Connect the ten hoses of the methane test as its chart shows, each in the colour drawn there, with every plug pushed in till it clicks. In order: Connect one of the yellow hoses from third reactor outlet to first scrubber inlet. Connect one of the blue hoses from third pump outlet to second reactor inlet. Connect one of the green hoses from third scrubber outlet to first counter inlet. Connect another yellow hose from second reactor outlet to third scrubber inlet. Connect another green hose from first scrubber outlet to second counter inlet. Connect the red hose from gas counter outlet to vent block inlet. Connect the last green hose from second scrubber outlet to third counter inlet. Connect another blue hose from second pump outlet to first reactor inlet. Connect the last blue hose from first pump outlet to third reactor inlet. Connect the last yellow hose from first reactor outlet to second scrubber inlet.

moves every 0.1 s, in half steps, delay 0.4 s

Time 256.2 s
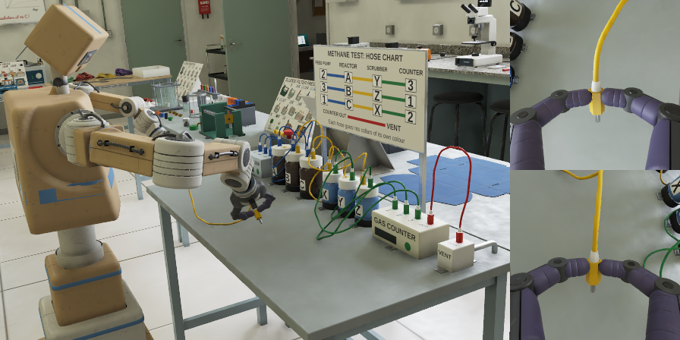C516 R490629596515568571592463516008t500487630i500511631e457566498 L434629710564568466429538441008t500514630i500489631e337565745

R499480527526522497500e504516507 L517478493484476477500t500487492i500520487e498512499
R500482525525528500500t500517488i500475481 L515482496486470479500e506516498
R502484522523530500500 L515484496487468481500t500486491i500521485e512522499
R503486520521530501500 L514486498487468483500e518526499
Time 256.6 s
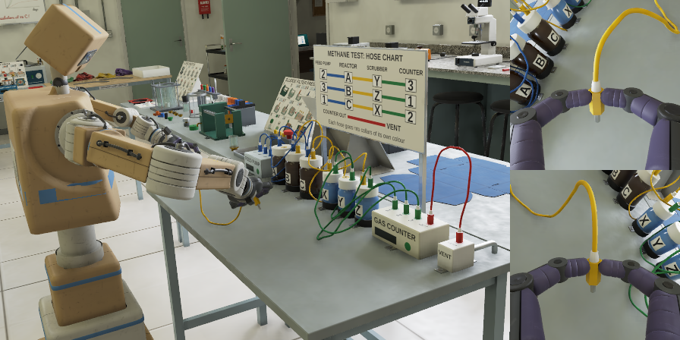C516 R490622605522547586591458500008t500487630i500511631e455570496 L440622708581547464443543430008t500513630i500489631e331569744

R504486522521532501500t500518487i500474479 L515486500488466485500i500522484
R504486522519532501500 L516484498488466485500
R504484522519532501500 L516484498487466483500t500485490i500524483
R504484522520532499500 L516484498490466484500
